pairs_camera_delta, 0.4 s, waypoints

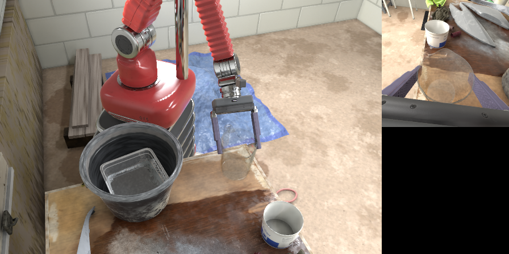R 156 68 1084, 13 99 -10, -98 12 -15, 118. Camera 917, 1 -72 -69

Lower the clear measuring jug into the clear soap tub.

position x=-65 y=-82 z=-114 rotation rx=+0.3 ry=+0.6 rz=+0.5 grip=-4
